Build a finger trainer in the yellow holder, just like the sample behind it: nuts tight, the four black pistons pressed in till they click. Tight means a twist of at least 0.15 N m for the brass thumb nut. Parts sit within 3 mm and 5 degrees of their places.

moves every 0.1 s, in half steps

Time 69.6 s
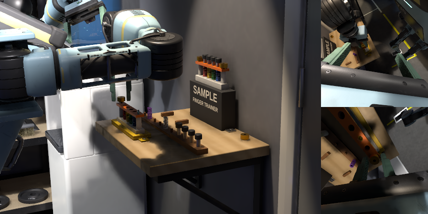C515 R474593622500600501400500492031e503551552 L445548650514561422409539514110e386564722

R500500500500478500500
hold
R500500500500500500500
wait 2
R500500500500500500484
R502500499500504500500
R502500499500526500500e501490497
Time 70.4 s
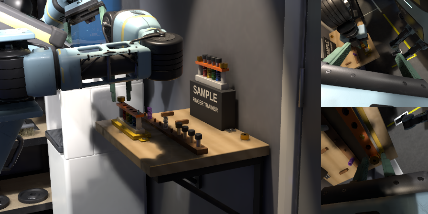C515 R474593622500600501401500489031e503551552 L445548650514561422409539514110e386564722

R500500500500554500500
R500500500500580500500
R500500500500600500500
R500500500500610500500
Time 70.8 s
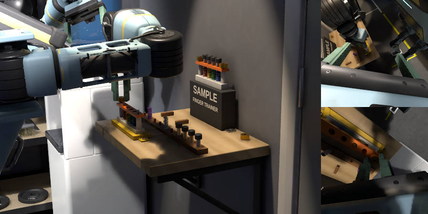C515 R474593622500600501410500543022e503549552 L445548650514561422409539514110e386565722

R500500500500612500500
R500500500500610500500
R500500500500610500490
R500500500500612500500e499484498
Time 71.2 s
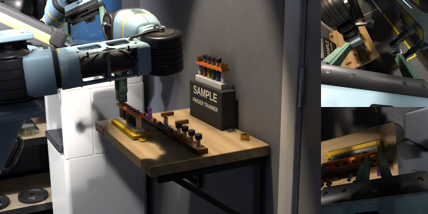C515 R474593622500600501471499596022e503548552 L445548650514561422409539514110e386565722

R499500498500612500500
R500500500498610501500
R500502500498610501500
R500502500500612500500
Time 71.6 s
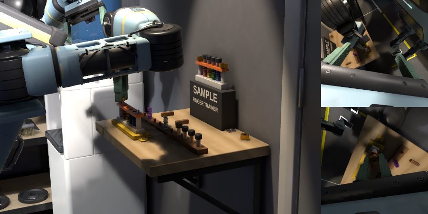C515 R474593622500600501543500590022e503545552 L445548650514561422409539514110e386565722

R500502500499612498500
R500502500497612499500
R500502500500612500500
R500502500500610500500e499486498
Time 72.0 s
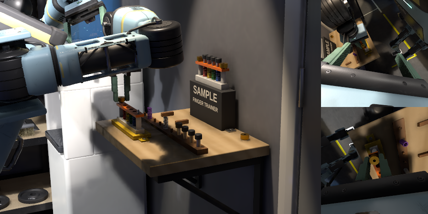C515 R474593622500600501598500518022e502544551 L445548650514561422409539514110e386565722

R500502500500610500500
R500502500500612500500
R500502500498612501500
R500502500498612501500
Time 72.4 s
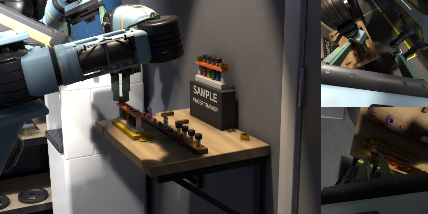C515 R474593622499600501580501439022e502541551 L445548650514561422409539514110e387565722

R500502500500604500500
R502502499500564500500e496486502
R502502499500522500500
R502502499500504500500
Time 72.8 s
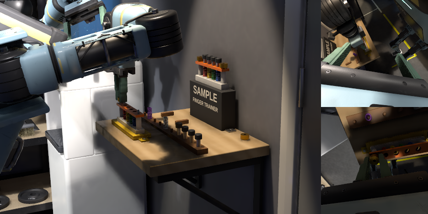C515 R474593622499600501541501409022e502538551 L445548650514561422409539514110e387565722

hold
R500502500500496500510
R500502500500472500506
R500500500500446500500
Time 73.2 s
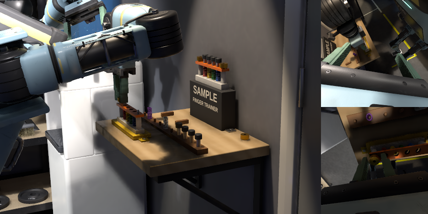C515 R474594622499600501548501412029e502538551 L445548650514561422409539514110e387565722

R500498500500418500500
R500500500500398500500
R500500500500390500500
R500500500501390502500
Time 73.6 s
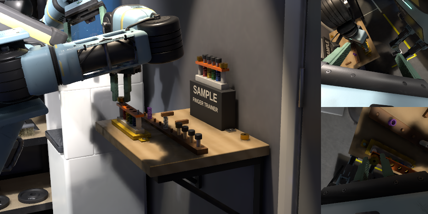C515 R474593622500600500593500465028e502542551 L445548650514561422409539514110e387565722

R500500500501390502500
R500500500500390500500e502508499
R500500500502388499500
R500500500500388500500
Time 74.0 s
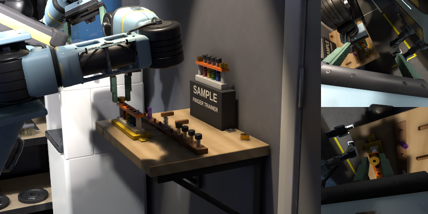C515 R474594622500600501589500545028e502544551 L445548650514561422409539514110e387565722

R500500500500390500500
R500500500501390502500e500504500
R500500500501388502500
R500500500500388500500
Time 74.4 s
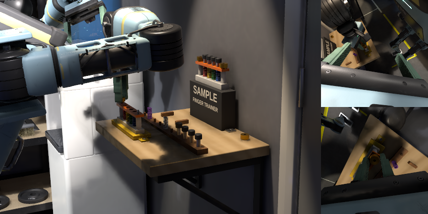C515 R474593622500600501526499597028e503546551 L445548650514561422409539514110e386565722

R500502500500390500500
R501500502500390500500
R500500500500388500500
R498500501501388502500
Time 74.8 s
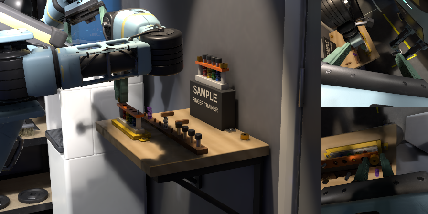C515 R474594622500600501446500584028e503548552 L445548650514561422409539514110e386565722

R500500500501390502500
R500500500502390499500
R500498500502388499500
R500500500500400500487
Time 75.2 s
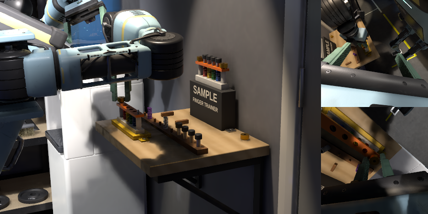C515 R474593622500600501401500516028e503551552 L445548650514561422409539514110e386565722

R500500500500462500500e500496500
R500500500500530500500
R500502500500578500500
R500502500500602500492
